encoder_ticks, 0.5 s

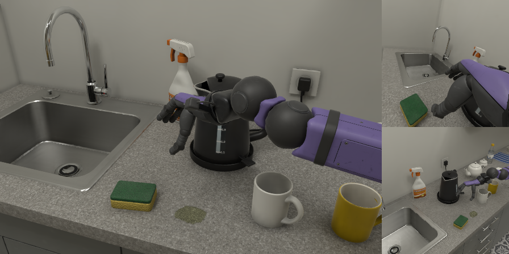R joints 7 9 95 25 -43 24, 589 -148 173, 53 7 -85, 57 -77 29, 82, tips 15 0 122, 21 97 121, 4 97 123, -12 99 120, -28 97 101. Torso joints 493. Base. Camera 342 447 541, 27 -83 -48, -95 -31 0
2129,2148,3133,2332,1556,2321,82,15,0,122,21,97,121,4,97,123,-12,99,120,-28,97,101,493,0,0,2048

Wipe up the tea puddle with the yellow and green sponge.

2042,2234,2853,2397,1727,2537,86,15,-3,122,21,97,121,4,98,123,-13,99,120,-28,97,101,493,0,0,2048
